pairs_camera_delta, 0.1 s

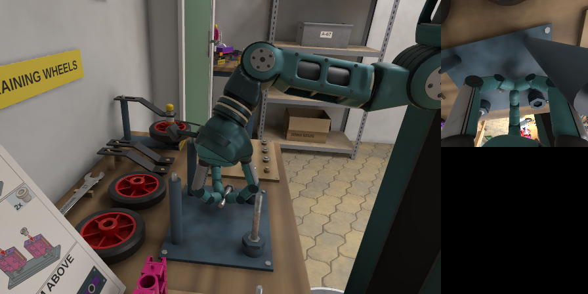R -1 97 521, -5 90 43, 74 -26 62, 6, tips 0 -8 137, 8 4 135, -15 9 137. Base. Camera 329, 4 -90 -43

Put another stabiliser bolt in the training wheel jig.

position x=+7 y=-18 z=-9 rotation rx=-3.4 ry=+0.1 rz=+3.2 grip=-6 thumb thumb_x=+0 thumb_y=+3 thumb_z=-2 index index_x=-2 index_y=-1 index_z=-1 middle middle_x=+6 middle_y=-3 middle_z=-4 | base forward=+0 left=+0 turn_left=+0.0
